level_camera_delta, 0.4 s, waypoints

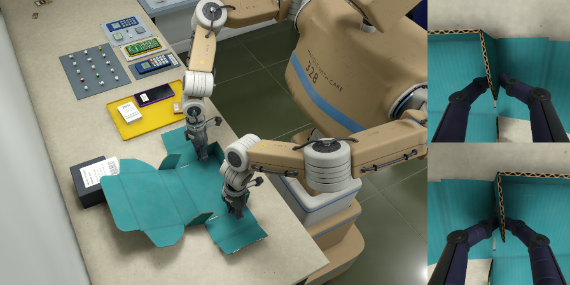R -28 1023 768, 8 100 -5, 45 -8 -89, 0, tips 0 -5 145, 0 8 145. L 71 1024 569, 0 100 10, 45 9 -89, 0, tips 0 5 145, 0 -7 146. Base. Camera 1053, 1 78 63, 100 -2 0

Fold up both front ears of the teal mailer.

R526495481495500509500t500521487i500469480 L527495482496500508500t500479487i500532479 B500500500
